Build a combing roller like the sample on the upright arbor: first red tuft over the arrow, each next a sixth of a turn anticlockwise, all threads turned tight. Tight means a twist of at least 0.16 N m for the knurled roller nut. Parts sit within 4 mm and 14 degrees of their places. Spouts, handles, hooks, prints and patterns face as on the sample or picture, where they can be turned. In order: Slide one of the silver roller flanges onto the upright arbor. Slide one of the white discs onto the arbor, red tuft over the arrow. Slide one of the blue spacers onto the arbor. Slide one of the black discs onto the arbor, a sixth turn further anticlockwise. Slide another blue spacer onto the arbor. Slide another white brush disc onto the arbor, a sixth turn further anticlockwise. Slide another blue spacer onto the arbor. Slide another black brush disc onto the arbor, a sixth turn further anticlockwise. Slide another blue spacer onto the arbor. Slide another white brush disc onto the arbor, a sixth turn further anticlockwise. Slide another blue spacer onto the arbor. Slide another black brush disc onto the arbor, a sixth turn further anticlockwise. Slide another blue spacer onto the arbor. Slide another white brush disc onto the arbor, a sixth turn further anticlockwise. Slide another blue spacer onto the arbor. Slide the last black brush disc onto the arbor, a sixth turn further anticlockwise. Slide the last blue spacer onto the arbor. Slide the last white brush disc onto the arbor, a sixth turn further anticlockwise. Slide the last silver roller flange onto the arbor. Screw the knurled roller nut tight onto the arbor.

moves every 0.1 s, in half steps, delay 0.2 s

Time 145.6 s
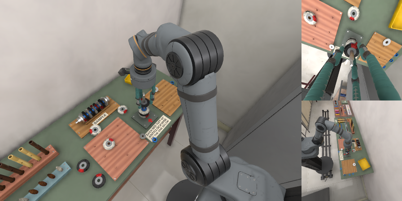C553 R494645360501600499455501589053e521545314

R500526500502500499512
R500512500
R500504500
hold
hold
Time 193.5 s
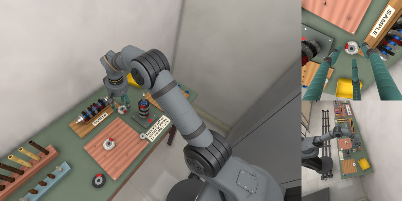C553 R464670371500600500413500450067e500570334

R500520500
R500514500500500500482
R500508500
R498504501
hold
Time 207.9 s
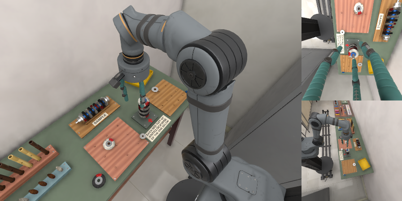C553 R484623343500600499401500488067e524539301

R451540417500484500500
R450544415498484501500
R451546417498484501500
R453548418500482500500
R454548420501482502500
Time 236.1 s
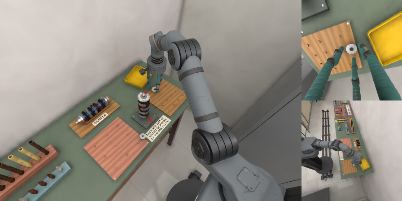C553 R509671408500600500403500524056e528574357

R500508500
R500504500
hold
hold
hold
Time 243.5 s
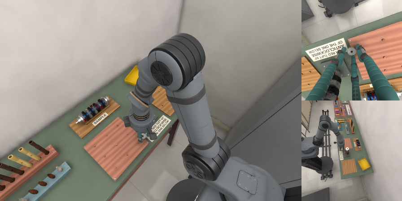C553 R493673330501600500473500404032e513546313

hold
R500486500
R500468500500496500493
R500452500501482502504
R501442502500470500500
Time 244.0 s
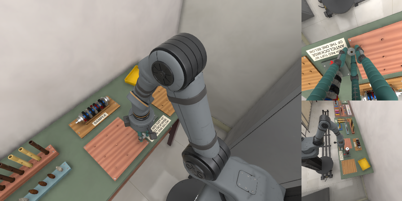C553 R494670330501600500474500403030e515545311

R501436502500464500500
R499434504500464500500
R500434506499464498500
R501434510499462498500
R500434513500462500500
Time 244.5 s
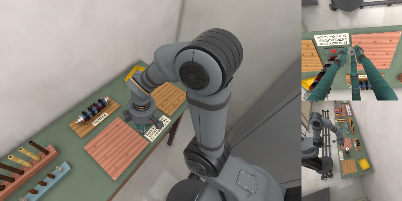C553 R494655331500600500501500400030e525539304

R500434515498462501500
R502436518499462498500
R501438523499462498500
R498440528500462500500
R499442532500464500500
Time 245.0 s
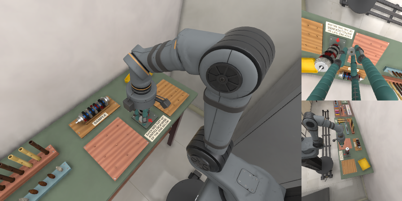C553 R494635335500600500539500408030e535536301

R503442535500464500500
R501444537499462498500
R500448540499462498500
R500452546500462500500
R501456550500462500500
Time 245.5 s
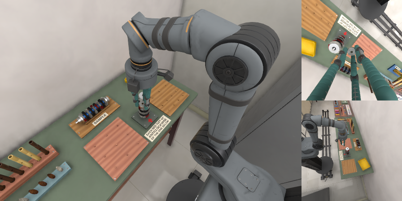C553 R494621343500600500566500425030e538537305

R502464554500464500500
R503486556500464500500
R502510552500464500500
R500530534500468500500
R498540515501474502500
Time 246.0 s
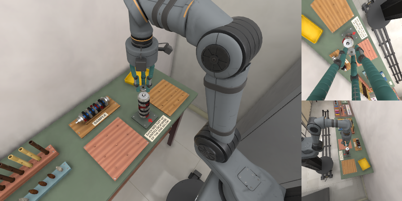C553 R494613357501600499587499451030e536539314

R499534504503482501500
R501520502502490499500
R502508499500496500500
hold
hold
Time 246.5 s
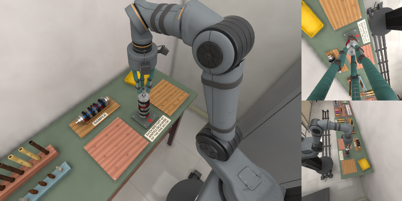C553 R494621360500600500595500468030e535540319

R500500500
hold
hold
hold
R500504500
R500508500502498499500
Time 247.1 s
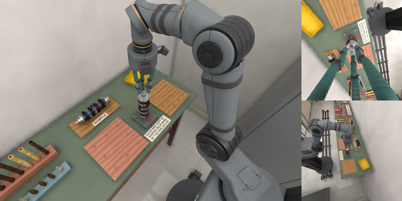C553 R494621360500600500595500468030e536540319

R500512500
R499512498
R499514498
R500514500
R500512500
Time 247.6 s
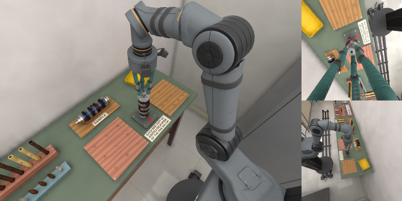C553 R494624360501600501595500469030e535540319

R500510500
hold
hold
hold
R498504501500524500500
R498504501500550500500
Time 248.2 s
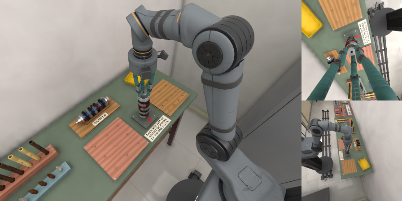C553 R494625360500600500595500469030e535540319

R498504501500578500500e486500488
R498504501500600500500
R498504501500610500500
R498504501501612502500
R500504500501612502500
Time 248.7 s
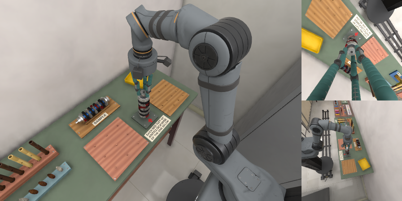C553 R494626360501600500558500418030e532540317

R500504500500612500500
R500504500500612500500
R500504500501612502500
R500504500501612502500
R500504500500612500500
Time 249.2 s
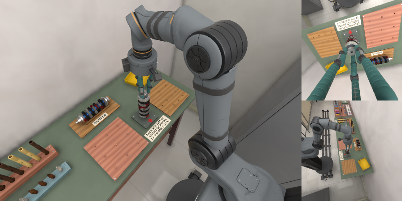C553 R494626360501600500459501409030e530540314

R500504500500612500500
R500504500501612502500
R500504500500614500500
R500504500500614500500
R500504500502612499500
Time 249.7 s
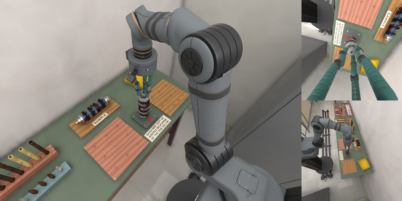C553 R494626360500600500401500488030e527541312

R500504500502612499500
R500504500501612502500
R500504500503612501500
R500504500502612499500
R500504500500612500500
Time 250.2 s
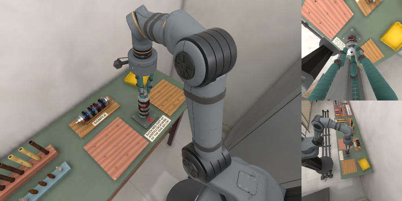C553 R494626360500600500439500579030e524542310

R500504500500612500500
R500504500500614500500
R500504500500614500500
R500504500500608500500
R500504500500590500500
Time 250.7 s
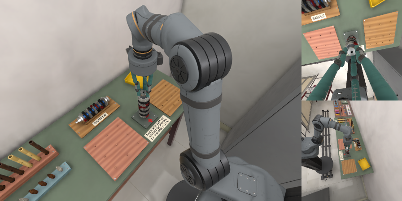C553 R494626360500600500537500593030e522543309

R500504500500566500510
R500504500500536500509
R500504500502514499500
hold
R500500500500502500500
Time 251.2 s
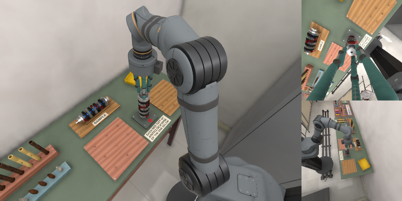C553 R494626360501600500584500555039e521544308

R500500500
R500500500
hold
hold
R500500500500478500500
R500500500500452500500
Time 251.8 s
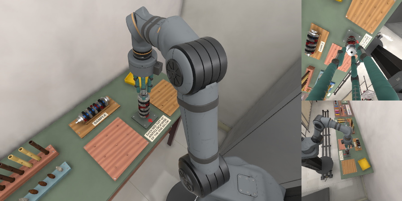C553 R494626360501600500584499554039e521544308

R500500500500426500500
R500498500500406500500
R500498500500396500500
R500500500500394500500
R498500501500394500500
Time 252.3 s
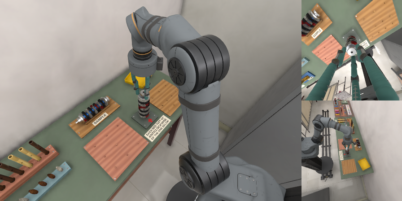C553 R494626360500600501538499592039e523543309

R498500501499394498500
R500500500499394498500
R500500500498394501500
R500500500498394501500
R501500502500396500500
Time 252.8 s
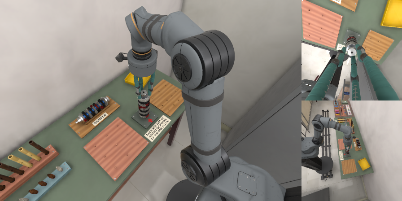C553 R494626360501600501452500588039e524542310

R500500500500396500500
R500500500499394498500
R501498502499394498500
R500498500498394501500
R500500500498394501500
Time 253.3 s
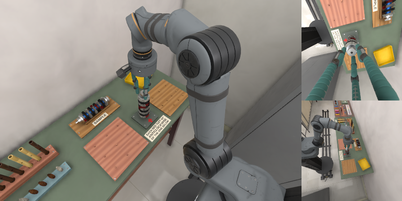C553 R494626360501600501400501498039e527541312

R500500500500394500500
R500500500500394500500
R498500501499394498500
R500500500499394498500
R500500500500396500500e504500505
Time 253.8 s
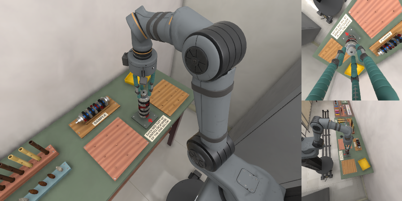C553 R494626360500600501446501416039e530540315

R500500500500396500500
R500498500499394498500
R501500502499394498500
R501500502498394501500
R498500501498394501500
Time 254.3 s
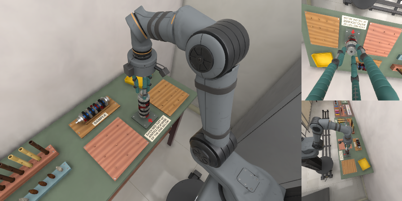C553 R494626360501600501541500409039e532540316

R498498501500398500500
R500500500500416500500
R500500500500440500487
R500500500500466500500
hold
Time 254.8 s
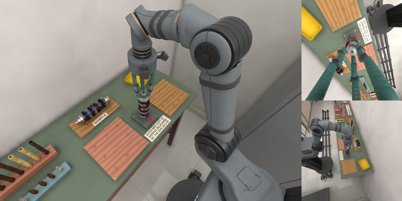C553 R494626360500600500595500468039e535541319

R500500500500498500500
hold
R497500503500500500493
hold
hold
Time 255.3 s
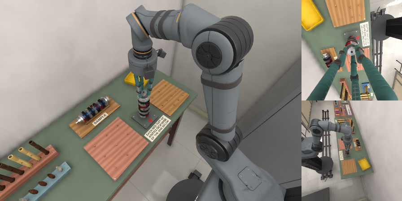C553 R494626360500600500599500484030e535541319

hold
R496500501501524502500
R496500501501550502500
R496500501500576500500
R496500501502596499500
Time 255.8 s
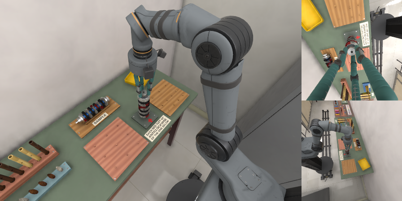C553 R494626360500600500598500478029e535541319

R496500501503606501500
R496500501501608502500
R496500501501608502500
R496500501503608501500
R496500501503608501500
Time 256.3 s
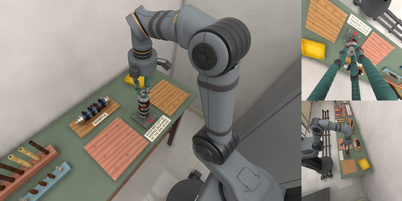C553 R494626360501600500539500408029e532540317

R496500501501608502500
R496500501501608502500
R496500501503608501500
R498500501503608501500
R498500501503610501500
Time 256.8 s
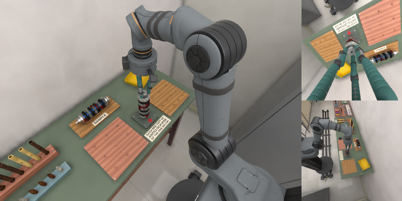C553 R494626360501600500453500411029e530541315

R498500501503610501500
R498500501503606501500
R498500501503606501500
R498500501503606501500
R498500501503606501500
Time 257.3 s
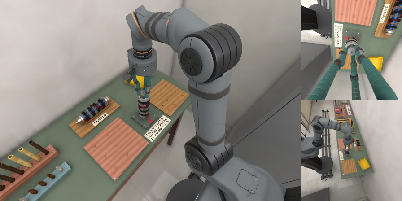C553 R494626360501600500400501501029e527541312

R498500501502606499500
R498500501502606499500
R498500501503606501500
R498500501503606501500
R498500501502606499500
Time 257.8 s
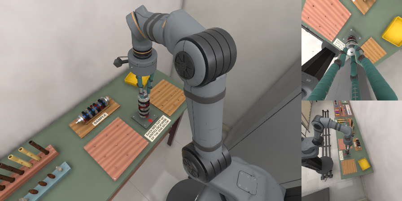C553 R494626360500600500446501584029e524542311

R498500501500606500500
R498500501503606501500
R498500501502606499500
R498500501500602500500
R498500501501584502500
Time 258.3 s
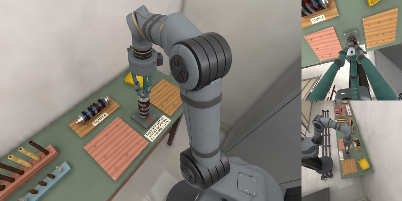C553 R494626360500600500541500591029e522543309

R498500501500562500510
R498500501500534500500
R498500501502514499500
hold
R502500499
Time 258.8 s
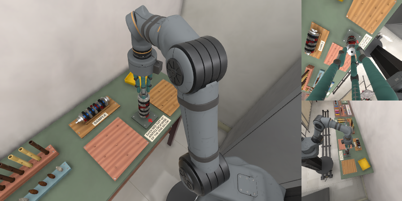C553 R494626360501600500585499553039e521544308

hold
hold
hold
hold
R500500500498478501500
R500500500498452501500
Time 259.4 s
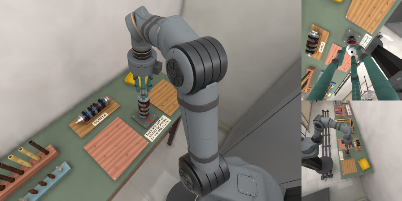C553 R494626360501600501585499553039e521544308

R500500500500424500500
R500500500500404500500
R500500500500396500500
R501500502500396500500
R500500500500394500500
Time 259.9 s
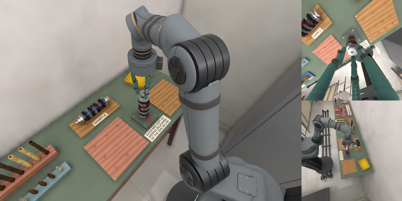C553 R494626360501600500547500588039e522543309

R499500498500394500500
R500500500500394500500
R499500503499394498500e502500506
R500500500499394498500
R497500499498394501500
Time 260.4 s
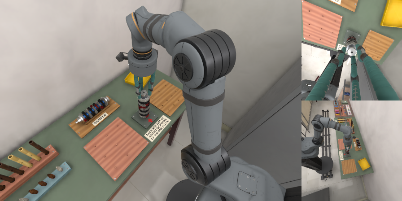C553 R494626360500600501444500583039e524542310

R500500500498394501500
R503500501500394500500
R500500500500394500500
R499500498499394498500
R500500500499394498500
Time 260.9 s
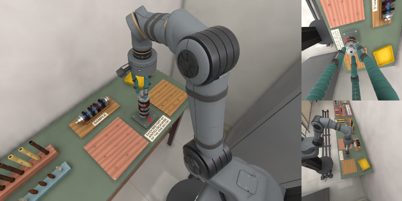C553 R494626360500600501400500499039e527541312

R501500502500394500500
R501500502498394501500
R500500500499396498500
R500500500499394498500
R500500500500394500500
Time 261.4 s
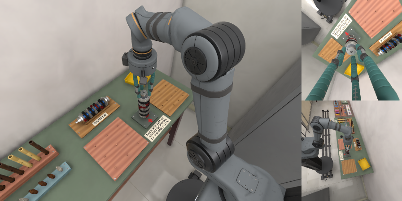C553 R494626360500600500446501416039e530541314

R500500500498394501500
R500500500498394501500
R498500501499394498500
R498500501500394500500
R500500500500394500500
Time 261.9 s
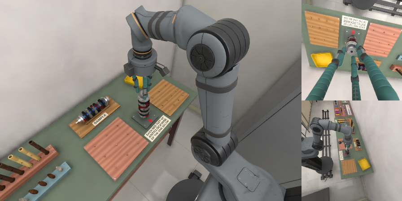C553 R494626360500600500541500409039e533540317

R502500499500398500500
R500500500500416500500
R500500500500440500487
R500500500500466500500
R500500500500486500500
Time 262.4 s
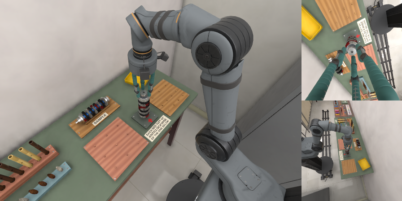C553 R494626360500600501595500469039e535541319

hold
R496500501500500500491
hold
hold
hold
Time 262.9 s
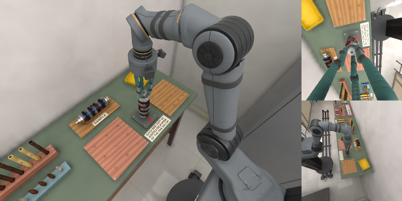C553 R494626360500600500599500484030e535541319

R496500501500502500504
hold
hold
R496500501500522500500
R496500501500548500500
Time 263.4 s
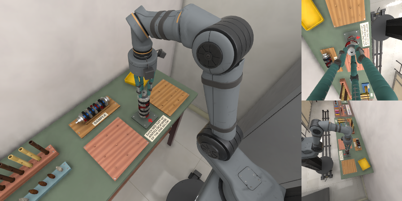C553 R494626360500600500599500484030e535541319

R496500501500576500500e488498489
R496500501501596502500
R496500501501606502500
R496500501501606502500
R496500501501608502500
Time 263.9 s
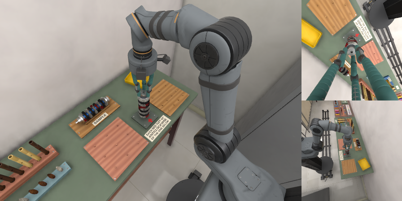C553 R494626360501600500578500438030e533540318

R496500501501608502500
R496500501503608501500
R496500501503608501500
R496500501501608502500
R498500501501608502500
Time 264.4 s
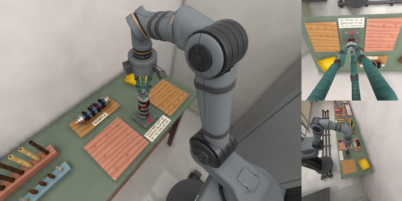C553 R494626360501600500482500402030e530540315

R498500501503608501500
R498500501503608501500
R498500501503606501500
R498500501503608501500
R498500501503606501500
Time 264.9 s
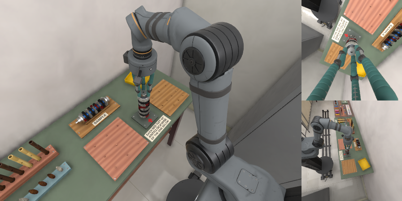C553 R494626360501600500408501461030e527541313

R498500501503606501500
R498500501503606501500
R498500501502606499500
R498500501502604499500
R498500501503604501500
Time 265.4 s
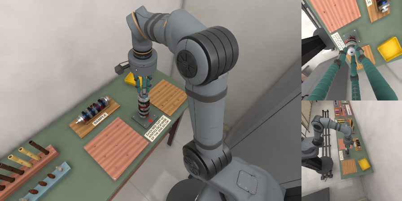C553 R494626360501600500417501556030e525542311

R498500501503606501500
R498500501502606499500
R498500501502606499500
R498500501502606499500
R498500501502606499500
